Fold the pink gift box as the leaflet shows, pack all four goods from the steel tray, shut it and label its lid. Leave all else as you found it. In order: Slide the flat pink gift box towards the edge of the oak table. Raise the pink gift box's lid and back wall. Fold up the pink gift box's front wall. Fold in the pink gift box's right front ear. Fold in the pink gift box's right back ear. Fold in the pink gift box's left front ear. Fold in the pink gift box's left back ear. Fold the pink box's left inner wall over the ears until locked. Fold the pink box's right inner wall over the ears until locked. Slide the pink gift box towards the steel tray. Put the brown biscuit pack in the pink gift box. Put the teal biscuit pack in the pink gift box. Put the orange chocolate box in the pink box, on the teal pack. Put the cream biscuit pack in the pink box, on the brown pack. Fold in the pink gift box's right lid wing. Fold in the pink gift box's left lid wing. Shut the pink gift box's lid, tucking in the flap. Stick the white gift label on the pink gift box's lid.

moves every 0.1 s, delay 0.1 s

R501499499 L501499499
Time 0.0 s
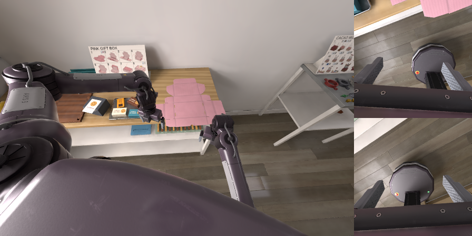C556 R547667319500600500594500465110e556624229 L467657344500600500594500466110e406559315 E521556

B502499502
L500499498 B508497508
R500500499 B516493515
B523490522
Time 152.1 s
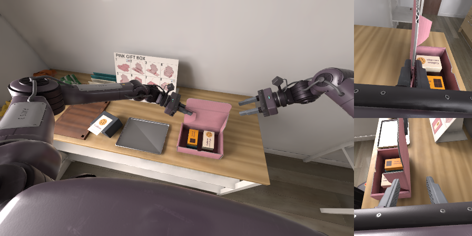C555 R571613347428568514520500598050e622557262 L519629348589541481479500402007e407563309 E512555

R476484515497500485500e483470530
R463490511497500487500
R454494509498500489500e477486529
R451495508498500490500e475483529
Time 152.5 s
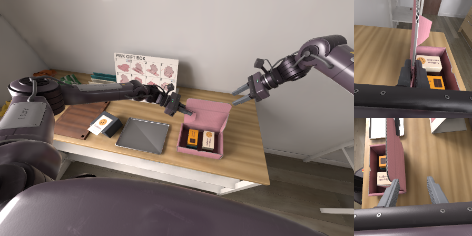C555 R559607353444582511520500598050e614548274 L519629348589541481479500402007e407563309 E512555

R452495507498500490500
R452495507498500490500e463482531
R452495507498500490500e458480530
R452494507499500489500e452478528
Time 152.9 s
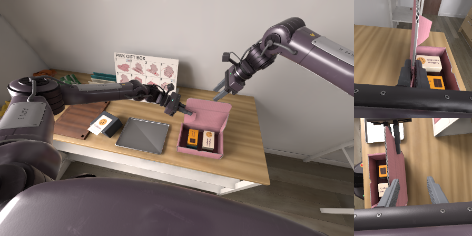C555 R538605357458590508520500598050e599539286 L519629348589541481479500402007e407563309 E512555

R462496500499500492500e461481519 L499499498501499500500
R480499488 L499499496502499499500
R494501478 L500500494503499499500
R500502476 L502500492505500499500
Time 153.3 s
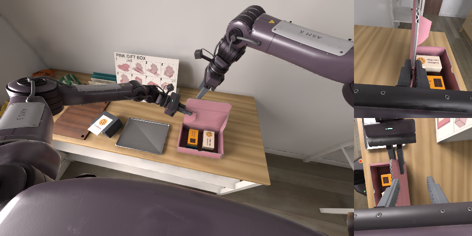C555 R525604355467594507520500598050e594535288 L519629347590540483480502402007e407563308 E512555

R499504477500500500500 L501500492506500499500
R497508477 L499500493506500499500
R495511479 L498500494506500499500
R496514480 L498500495506499499500e497499498
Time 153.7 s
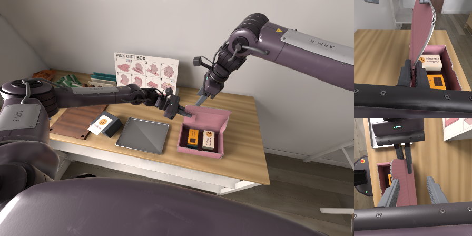C555 R523606347466594507520499598050e598537287 L518629345590541486480512403007e403563307 E512555

R496517482 L499500497505499499500e498498499
R497520485
R498522487
R498523489 L500499501
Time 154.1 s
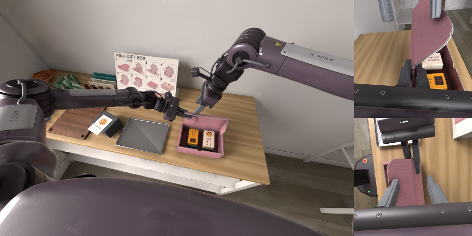C555 R521612340466594507520500598051e600541286 L518629344591540489480518404007e402563307 E512555

R499523493e500509501
R500522497e498508502
R500516500
R500509500
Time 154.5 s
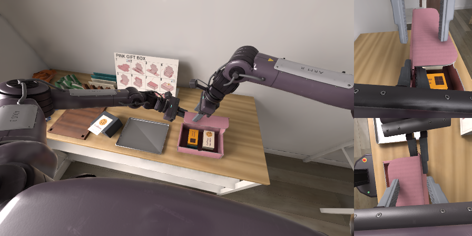C555 R521621338466594507520500598050e601544286 L518630343591540489480518404007e402563306 E512555

hold
hold
L499499500500499500529
hold
hold
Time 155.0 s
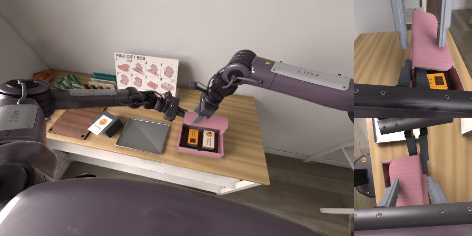C555 R521622338466594507520500598050e601545286 L518630343591540489480518404007e402563306 E512555

hold
hold
hold
L498500499500500500507
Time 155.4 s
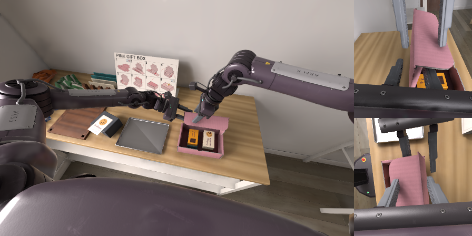C555 R521623338467594507520500598051e601545286 L518629344591540489481518403036e402563306 E512555

R501502499500499500500 L481502500501499500500
R502502499500498500500 L461504502501498500500
R502502498 L453503503501498500500
L458502503501499501503
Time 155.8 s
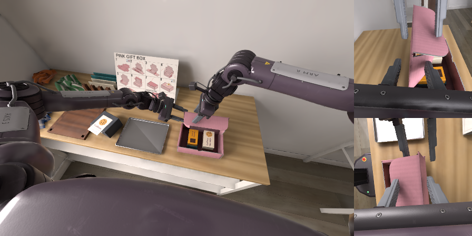C555 R521623337466594506518500598051e601545286 L506631344591541492483518403043e394561299 E512555

L476505498500500507500
L493510492499499514500
L502513489498499518500e506488507
L503513488498499518500e509489510
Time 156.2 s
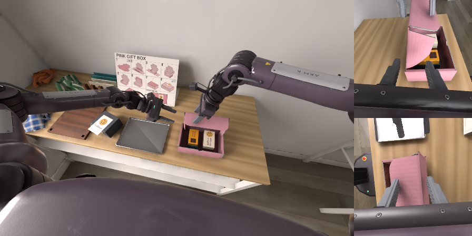C555 R522623337466594506518500598051e601545286 L497634343585553493482515403046e393557298 E512555

L502513488499498518500e511489513
L501513487499498518503
L502512487499499518500
L502512487499499518500
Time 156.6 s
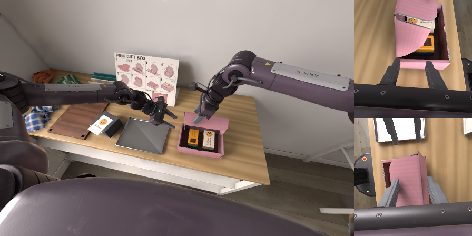C555 R521623337466594506518500598051e601545286 L498640338568573493481508402046e397553303 E512555

L502512488499498518500
L502512488499498517500
L505515490500499516500
L509518493501500515500
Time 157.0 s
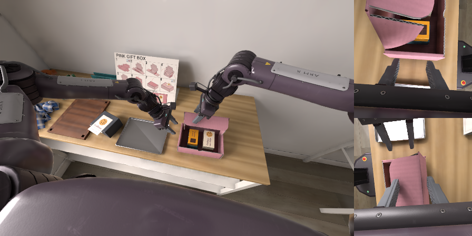C555 R521623337466594506518500598051e601545286 L498646333547588493483501402049e407551310 E512555

L512519495502500513500
L511518496502500510500
L506516497
L502512498
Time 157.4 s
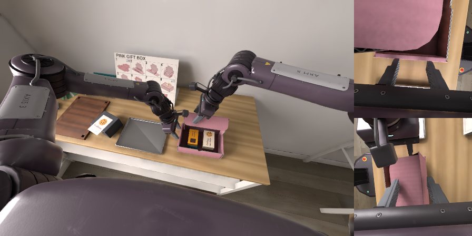C555 R521623337466594506518500598051e601545286 L503654332531595495482500402049e419553316 E512555

L500506499500500500500
L499504499
hold
hold
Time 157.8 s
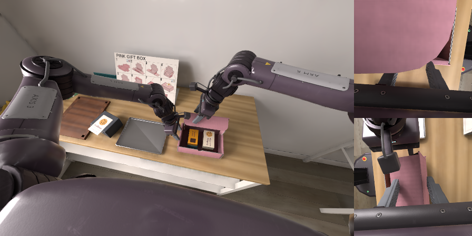C555 R521623338466594506518500598051e601545286 L503656332531595495482500402049e419554317 E512555

R500508491506500499491
R498515480512500498500
R498519476514501497500
R498521479513502497500
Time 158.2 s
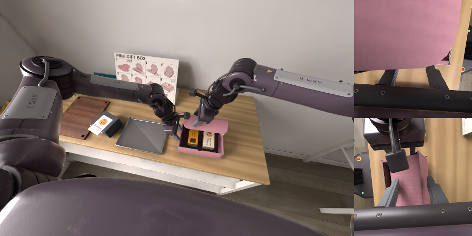C555 R520627332468593517518489598051e606548283 L503656332531595495482500402049e419554317 E512555

R498523483512502498500
R498525486510502499500
R499528486508501498500e501515498
R500523490507501498500e500510500
